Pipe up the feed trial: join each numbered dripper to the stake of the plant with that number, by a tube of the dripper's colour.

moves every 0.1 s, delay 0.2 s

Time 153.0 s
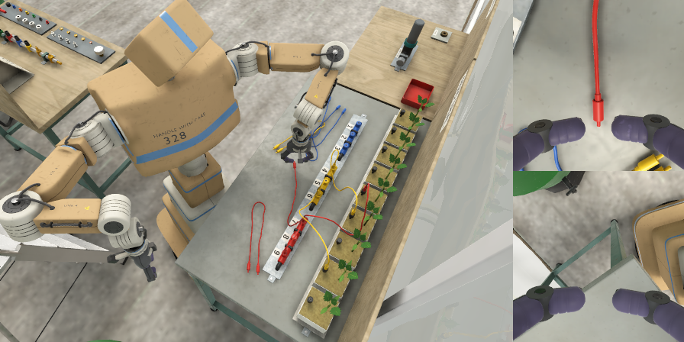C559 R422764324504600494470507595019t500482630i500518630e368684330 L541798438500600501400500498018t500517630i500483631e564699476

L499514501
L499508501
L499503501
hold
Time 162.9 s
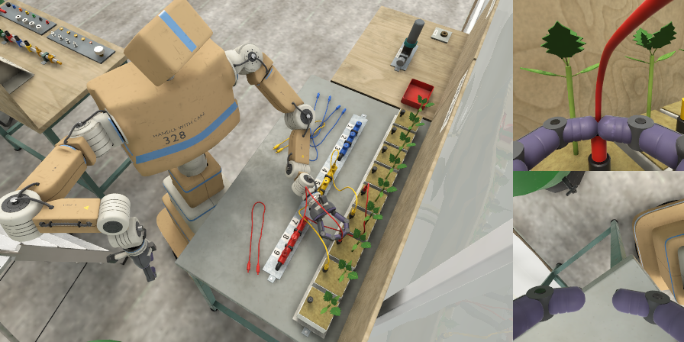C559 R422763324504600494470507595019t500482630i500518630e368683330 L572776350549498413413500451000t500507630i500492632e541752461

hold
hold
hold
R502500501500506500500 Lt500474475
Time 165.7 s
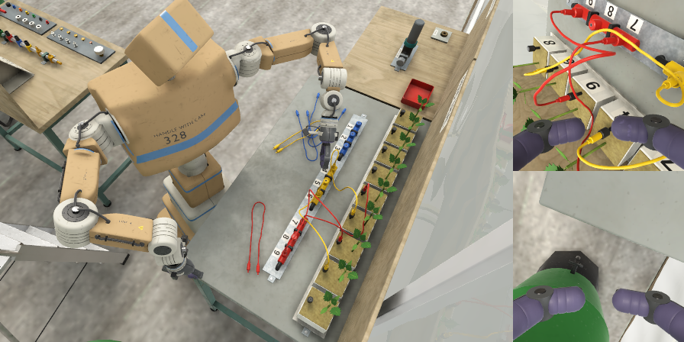C559 R444782321500600500598500480019t500482630i500518630e395691328 L559758407493569428515572568018t500517630i500483630e559706513

L493503515515542469500e509488471
L493503515516544472500e508486467
L492503515517546474500e506478465
L493502514518546477500e503468463
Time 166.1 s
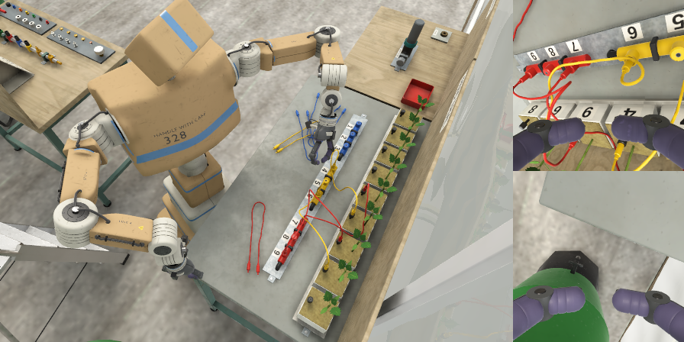C559 R444782321500600500598500481019t500482630i500518630e395690328 L557760414493585448578537551018t500517630i500483630e562702504

L494503514519547479500e499461461
L494503514519546483500e495459462
L494502513517541488500e491462464
L495501510514531492500e491470471
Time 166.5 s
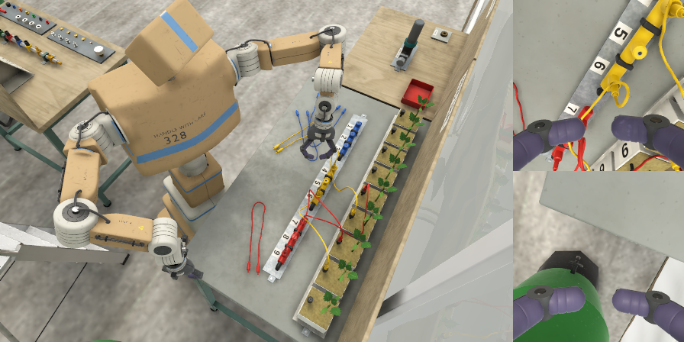C559 R444782321500600500598500481019t500482630i500518630e395691328 L555762420497596471600503501018t500517630i500483630e563691491

L497500507509520495500e492479479
L498500504505510498500
hold
hold
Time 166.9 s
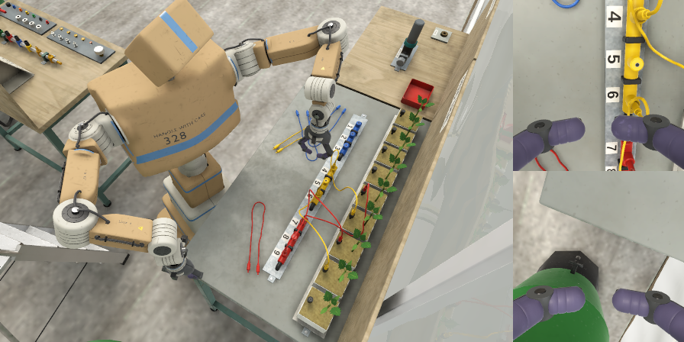C559 R444782321500600500598500481019t500482630i500518630e395691328 L554764425504600493586493449018t500517630i500483630e560678480

hold
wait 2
R498499501
L498499501
R498499501
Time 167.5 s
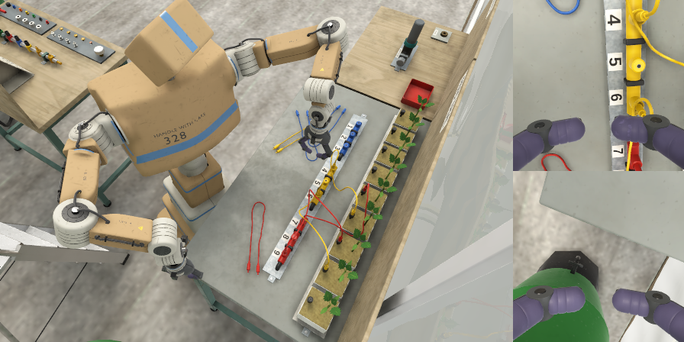C559 R444782321500600500598500481019t500482630i500518630e395691328 L554764425504600495584494446018t500517630i500483630e560678479

hold
hold
B500500501
B500501509
B500503524
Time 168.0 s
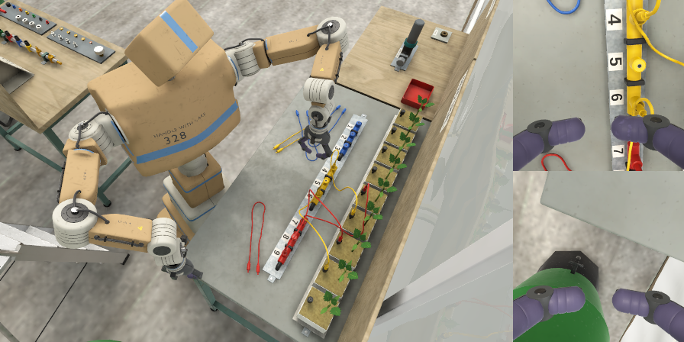C559 R444782321500600500598500481019t500482630i500518630e394691328 L553764426504600495584494446018t500517630i500483630e560678479

L499499501 B499506541
B498508555
B498510566
B498511572
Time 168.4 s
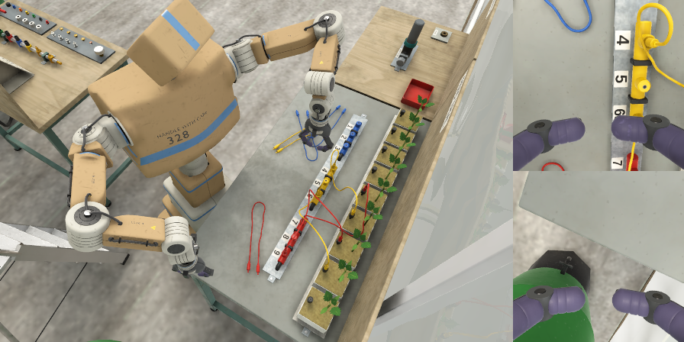C559 R454782323500600501599500488019t500482630i500518630e402691327 L555764436504600495588494453018t500517630i500483630e558678488

B499510569
B499509564
B499508555
B499506539
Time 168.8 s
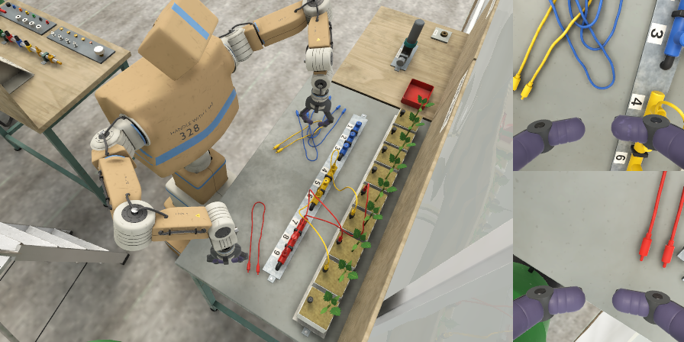C559 R481782334500600500600500508019t500482630i500518630e428691327 L558764464505600496596494472018t500517630i500483630e551678514

B499503521
R498499499500500500500
hold
hold
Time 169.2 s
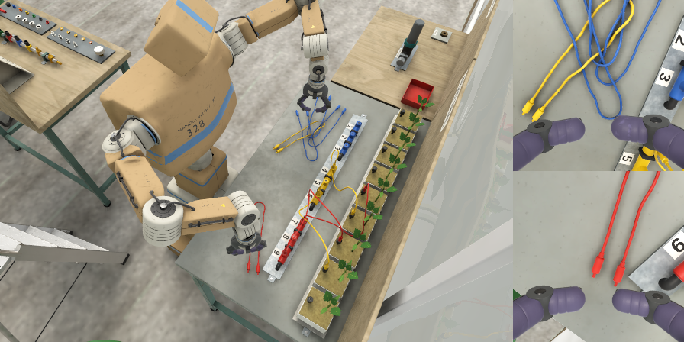C559 R493782341500600500598500518019t500482630i500518630e445691329 L557764478505600496598494481018t500517630i500483630e543678530

hold
hold
R499506501
R500516500
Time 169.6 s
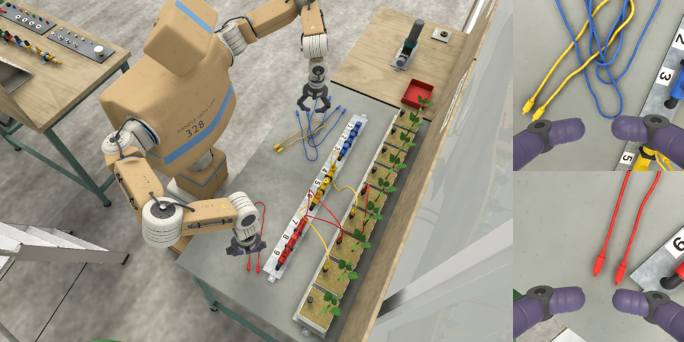C559 R493782340500600500598500518019t500482630i500518630e445691329 L557764477505600497598494481018t500517630i500483630e543678530

R501529499
R501539499500501500500
R501546500
R501545500499501499500
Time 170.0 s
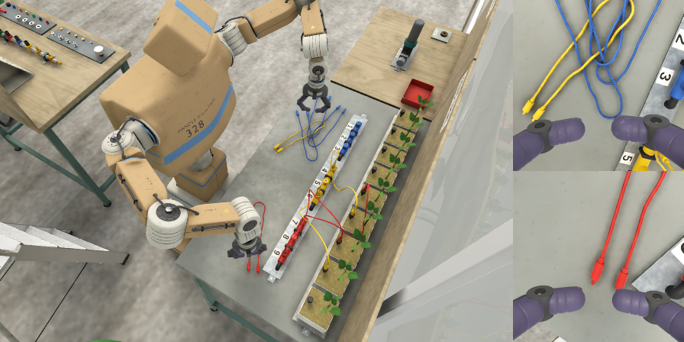C559 R494791340499600500598501518019t500482630i500518630e446695329 L557764477505600496598494481018t500517630i500483630e543678530

R500536500
R500523500
R499513500500500499500
R499508501
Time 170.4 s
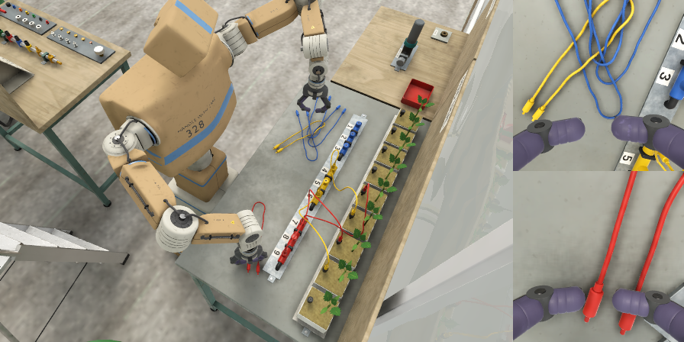C559 R494808340499600500599501516019t500482630i500518630e450706331 L557764477505600496598494481018t500517630i500483630e543678530

hold
hold
R498499500i500499501
hold
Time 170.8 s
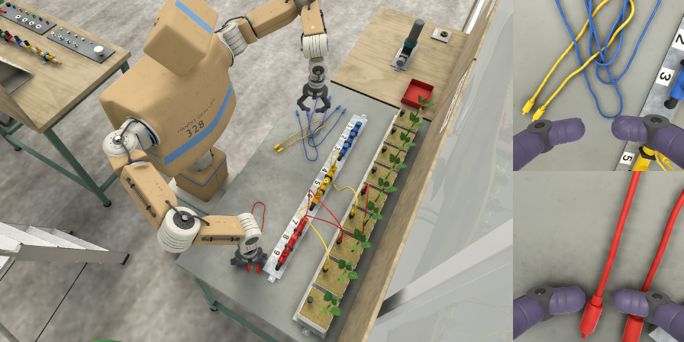C559 R494811340500600500599500516019t500482630i500517630e450710332 L557764477505600496598494481018t500517630i500483630e543678530

Rt500504500i500495500
R499499499i500495500
Rt500504500i500495500
R498499499t500503500i500495500
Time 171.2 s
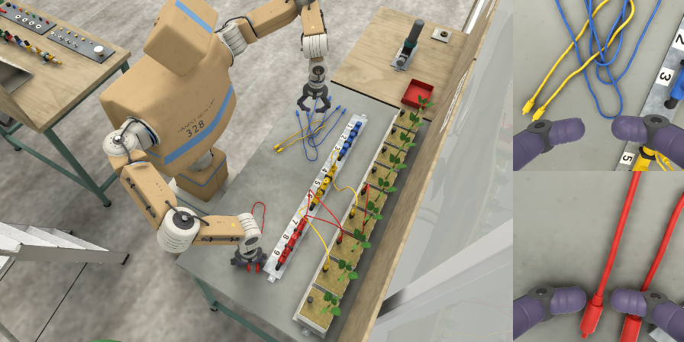C559 R494811340500600500599500516015t500484630i500515630e450709332 L557764477505600496598494481018t500517630i500483630e543678530

Rt500503500i500495500
Rt500503500i500495500
Rt500503498i500493496
Rt500512492i500480486
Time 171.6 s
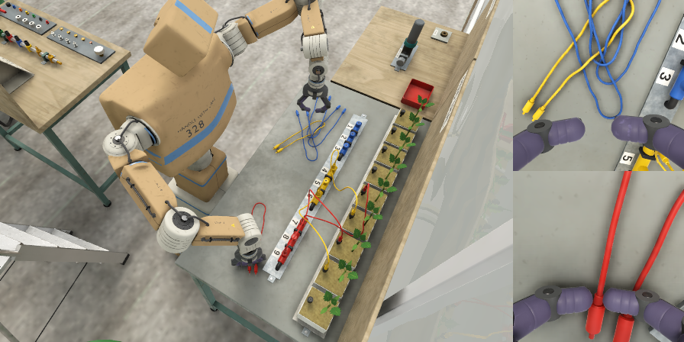C559 R494811340500600500599500516006t500488630i500510631e450709331 L557764477505600496598494481018t500517630i500483630e543678530

Rt500519485i500471475
Ri500473478
Rt500515490i500478484
Rt500512493i500482489
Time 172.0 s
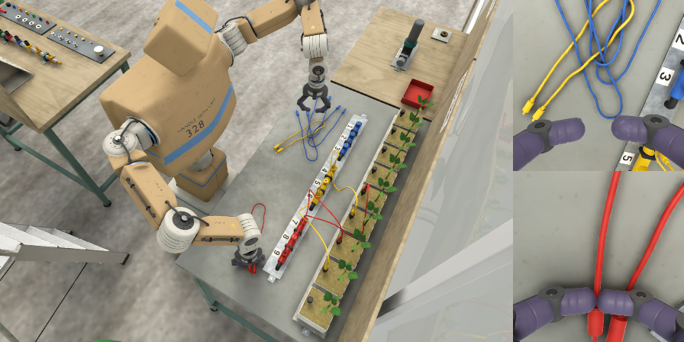C559 R494811340500600500599500516000t500490628i500506628e450709331 L557764477505600496598494481018t500517630i500483630e543678530

hold
hold
Rt500514491i500479486
R499498500t500513492i500481487
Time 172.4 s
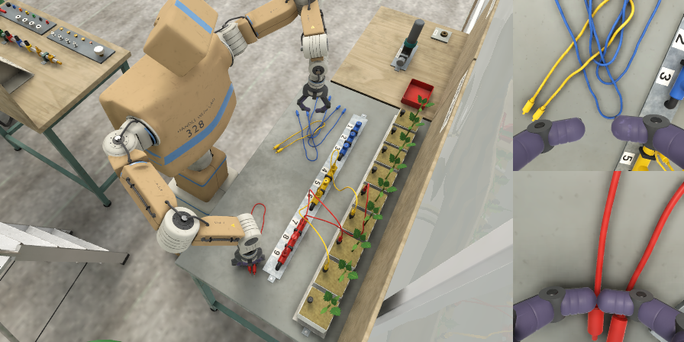C559 R494811340500600500599500516000t500490629i500507629e450709331 L557764477505600496598494481018t500517630i500483630e543678530

R499495500t500514491i500479485e502494502
R499490501
R501482502501502498500t500513492i500481487
R503468503502509492500
R507456506505516485500t500514490i500478484
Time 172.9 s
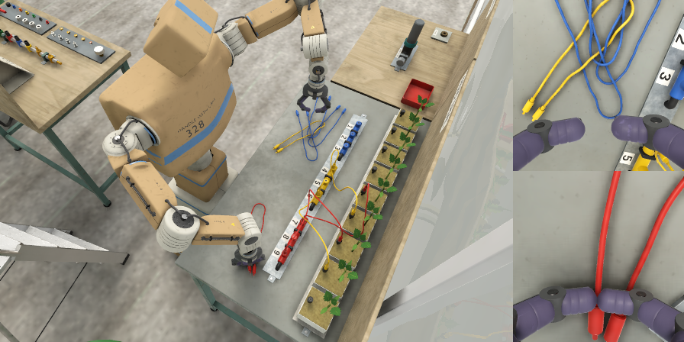C559 R494809340500600500599500516000t500491629i500507630e450707331 L557764477505600496598494481018t500517630i500483630e543678530

R511452509509524477500
R516455511514530472500t500517487i500475480
R518461513519533469500t500520485i500472476e444508480
R520467514523534468500t500522482i500469471
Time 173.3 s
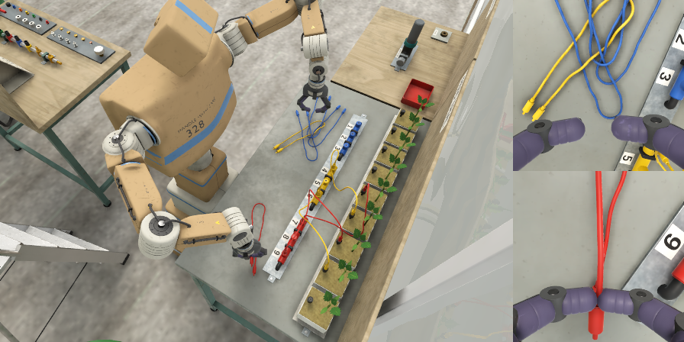C559 R497796342515599503599485501000t500491630i500507630e437702324 L557764477505600496598494481018t500517630i500483630e543678530

R521473516526533469500t500523480i500466467
R524478517529533469500t500525477i500464461
R526484518529533469500
R528491520530533469500e497551509
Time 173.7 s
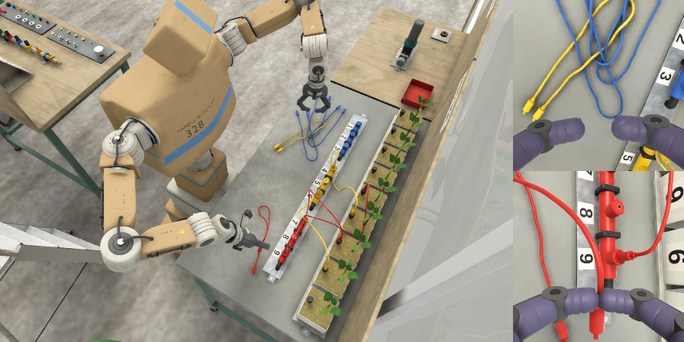C559 R508780348562577511568453444000t500492629i500507630e416707317 L557764477505600496598494481018t500517630i500483630e543678530

R528499519529531470500e513563519
R529508518527528470500e526576533
R532516515525525470500
R534520511520519470500
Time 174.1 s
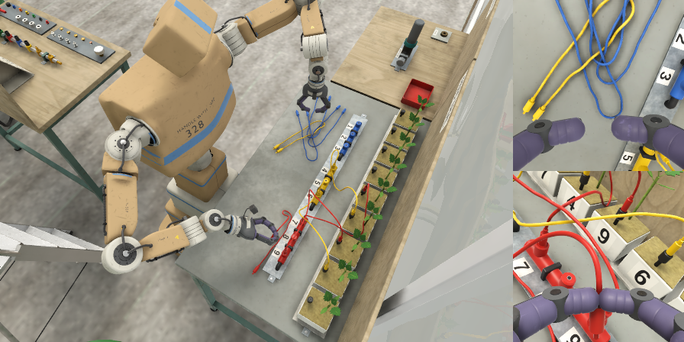C559 R520774356591542501516468407000t500492629i500507630e414726320 L557764477505600497598494481018t500517630i500483630e543678530

R529518508513512475500
R520514505505506484500
R510508502501502493500
Ri500464462
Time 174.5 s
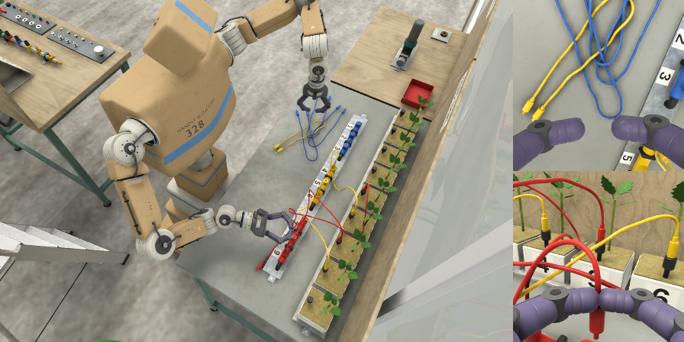C559 R534780359598508483483498401000t500492629i500507630e426753339 L557764477505600496598494481018t500517630i500483630e543678530

Rt500522481i500466468
Rt500519484i500469473
Rt500517488i500473479
Rt500514491i500477484
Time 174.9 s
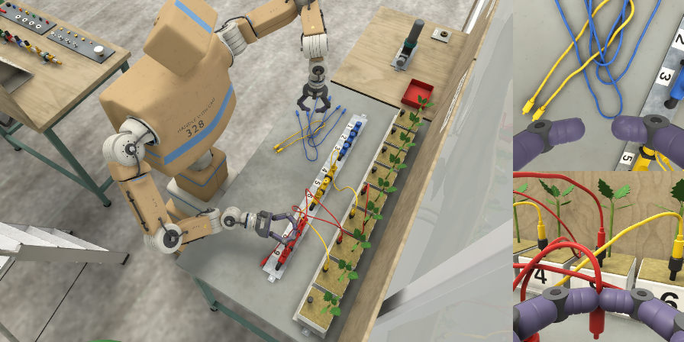C559 R537782360598503481481500402000t500492629i500507630e428757344 L557764477505600496598494481018t500517630i500483630e543678530

Rt500513490i500478484
R500499501
hold
hold
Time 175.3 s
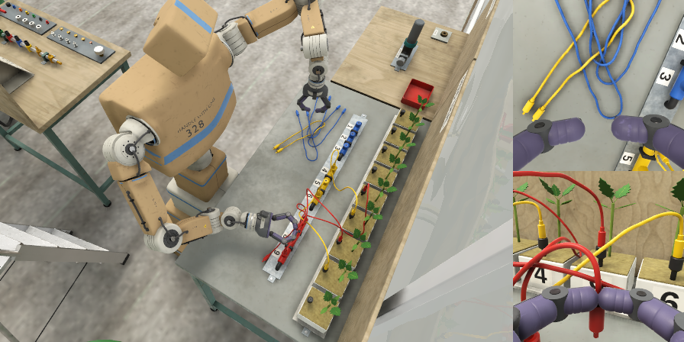C559 R537782360598503481481500402000t500492630i500507631e428757344 L557764477505600496598494481018t500517630i500483630e543678530

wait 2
R496504500
R494509500
R494510501
R497509501
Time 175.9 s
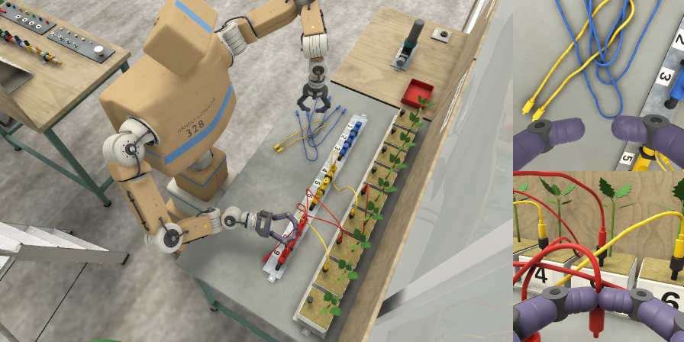C559 R537783360598503481481500402000t500492630i500507631e428757345 L557764477505600496598494481018t500517630i500483630e543678530

R499507500
R500504499
R501502499
R501502499
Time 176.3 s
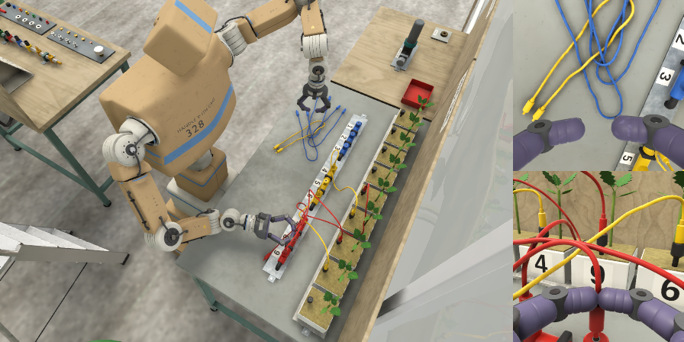C559 R536788360598503481481500402000t500492630i500507631e428759347 L557764477505600496598494481018t500517630i500483630e543678530

R500502500e505499502
R498503500e504500502
R496505501t500515489i500476482e502502503
R495508501t500518486i500473477
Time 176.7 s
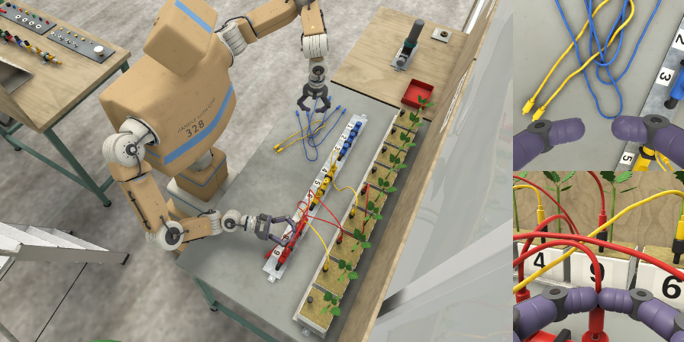C559 R536789360598502481481500402000t500492630i500507631e428759348 L557764477505600496598494481018t500517630i500483630e543678530

R495511501t500520484i500470473
R495514501t500522481i500467468
Rt500524478i500465463
Rt500526475i500463458
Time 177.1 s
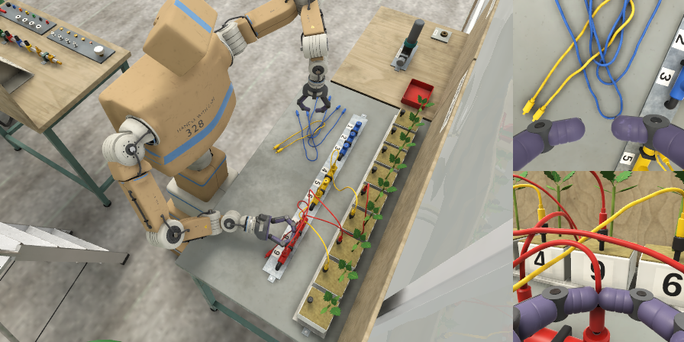C559 R536790360598501481481500402000t500492630i500507631e429760349 L557764477505600496598494481018t500517630i500483630e543678530

R497505501
R498501500
R498498500i500462458
R499496499
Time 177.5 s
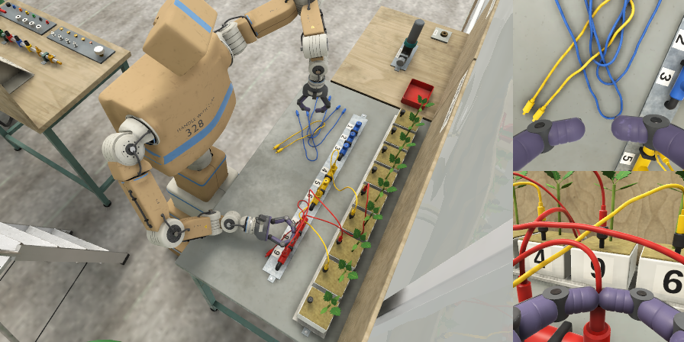C559 R536791360598501481481500402000t500492630i500507632e429760349 L557764477505600496598494481018t500517630i500483630e543678529

hold
Rt500524478i500464463
Rt500523480i500466467
Rt500525477i500464462
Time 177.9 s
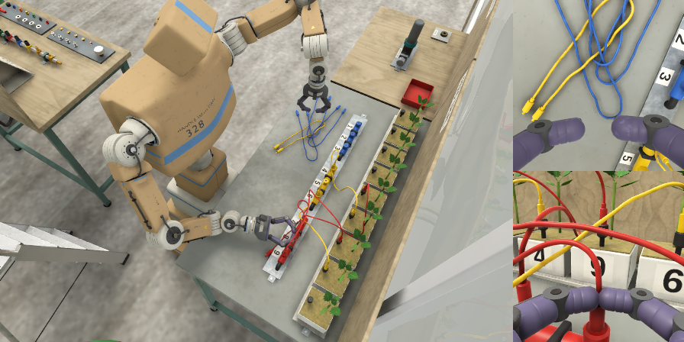C559 R536791360598503481481500402000t500492631i500507632e428760348 L557764477505600497598494481018t500517630i500483630e543678530

Rt500527474i500462457
R498499500
R497502500
hold
Rt500526476i500463460
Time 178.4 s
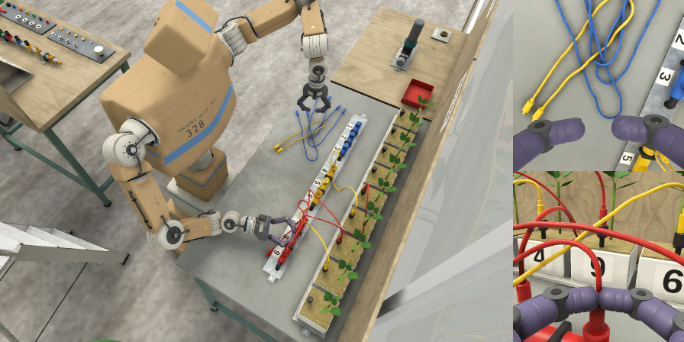C559 R536791360598502481481500402000t500492631i500507632e428760349 L557764477505600496598494481018t500517630i500483630e543678530

R499500500t500526475
R499498500t500527474i500462457
R499497500
Rt500526475i500463459
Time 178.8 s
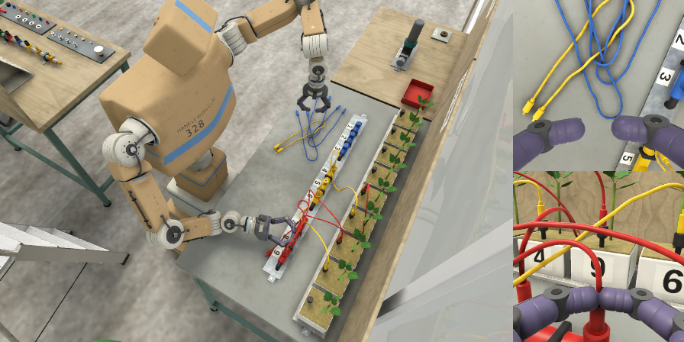C559 R536791360598502481481500402000t500493631i500507632e428760349 L557764477505600496598494481018t500517630i500483630e543678530

hold
Rt500527474i500462457
Rt500526474i500462458
R499498500t500519482i500469470
Rt500504494i500489489
R498498500t500491500i500507498
R496498500t500490501i500511499
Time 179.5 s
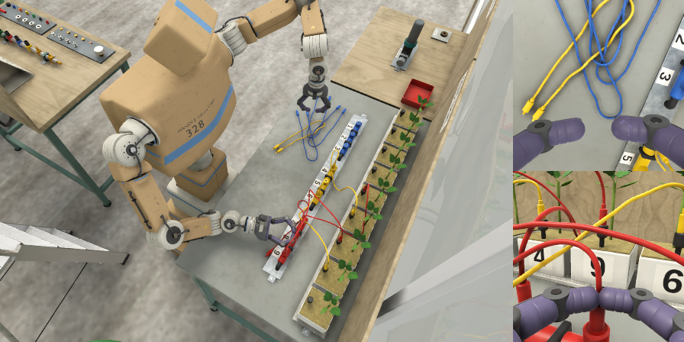C559 R536791360598502481481500402000t500492631i500507632e428760349 L557764477505600496598494481018t500517630i500483630e543678530

R490498502t500490501i500512500
R481498503500499502500t500495500i500507501
R466495503501496506500t500499499e478487474
R452491500501493511500i500500501e466474460
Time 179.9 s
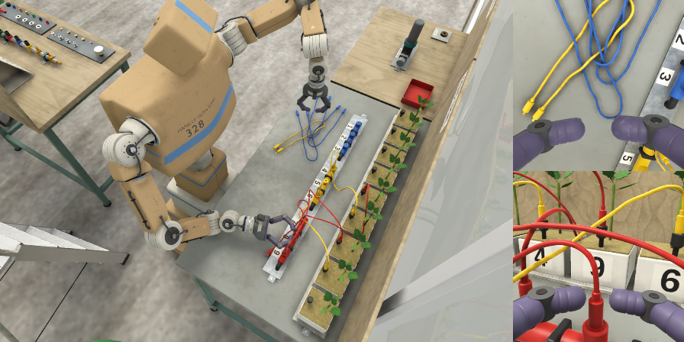C559 R534790360598503481481500402018t500482631i500517630e427760348 L557764477505600496598494481018t500517630i500483630e543678530

R443484495501488515500t500501500i500499500e454455448
R442477491501483518500t500501500i500499500e447436446
R448464488499481521500e446417450
R461454489493479521500
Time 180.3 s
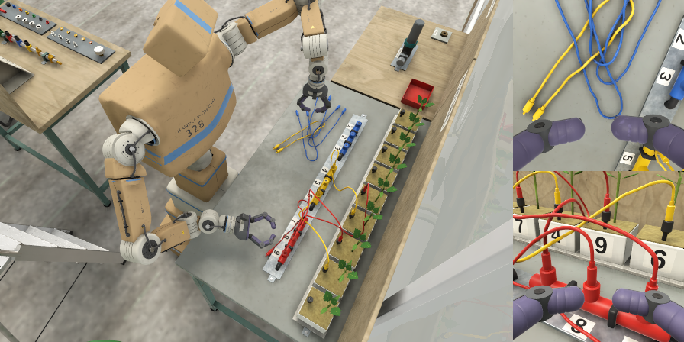C559 R515786360598520493493499400019t500482630i500517631e414751334 L557764477505600496598494481018t500517630i500483630e543678530

R478455490479474518500
R494465490467469513500
R507475490459465507500
R513484491458465503500
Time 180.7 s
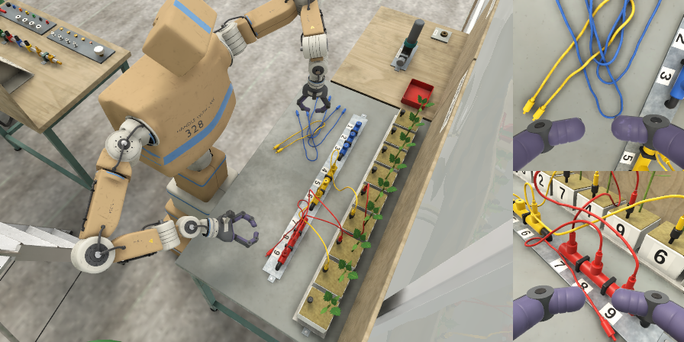C559 R502771356588545516526482405018t500482630i500517631e395719319 L557764477505600497598494481018t500517630i500483630e543678530

R516492493458464502500
R516498494457464504500e541479497
R516505496457465506500e550476500
R515511497457465509500
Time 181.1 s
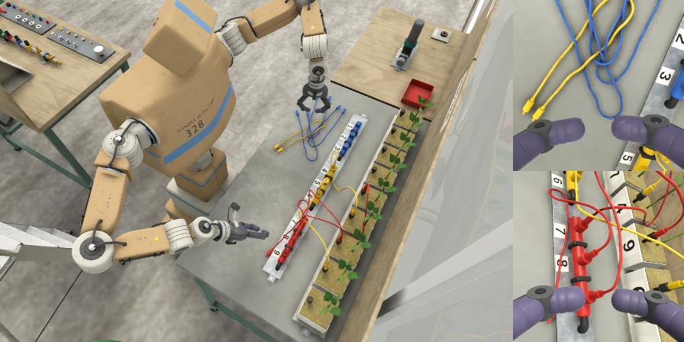C559 R507766353575561525565440453018t500482630i500517631e401709317 L557764477505600497598494481018t500517630i500483630e543678529

R514517498459466512500
R514521498460467515500
R514527498461465518500
R514532499464465520500e577484541
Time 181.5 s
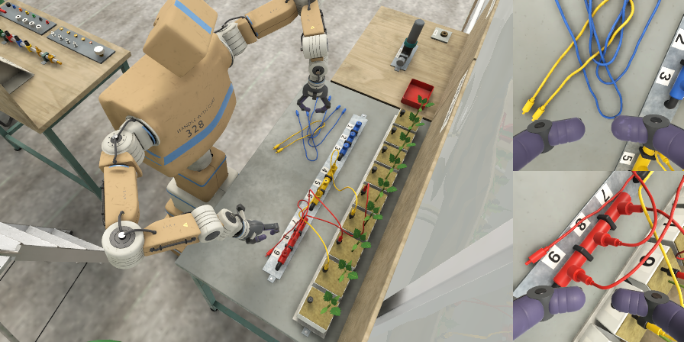C559 R512772351555582515578443527018t500482630i500517631e422700318 L557764477505600497598494481018t500517630i500483630e543678530

R512537499470467520500
R510539499476473518500
R505534500485483512500
R501525501493492506500
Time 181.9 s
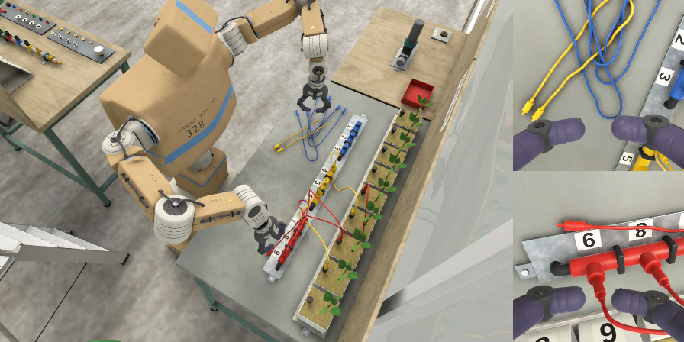C559 R518786349528596494560487579018t500482630i500517631e450694332 L557764477505600497598494481018t500517630i500483630e543678530

R498512500
R498504500
R498500500500500500500
hold
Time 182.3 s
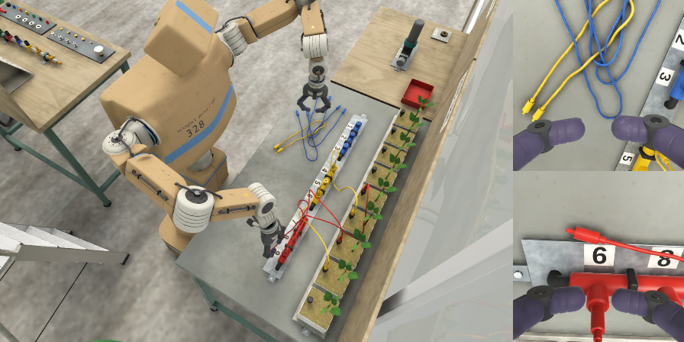C559 R519795349521597487551500586018t500482630i500517631e460699341 L557764477505600496598494481018t500517630i500483630e543678530

hold
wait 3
R497499500
hold
hold
